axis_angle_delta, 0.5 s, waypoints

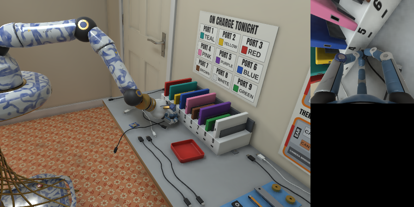R 716 -264 810, 82 2 -57, -57 -3 -82, 7, tips 0 -6 145, 13 6 146, -13 6 146. Base. Camera 208 -1033 1367, 41 78 -47, 89 -45 4

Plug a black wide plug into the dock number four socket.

position: 0.3 0.0 0.1; gripper: 0.0; thumb: 0.0 0.1 0.0; index: -2.0 -0.4 -1.1; middle: 1.9 -0.4 -1.0
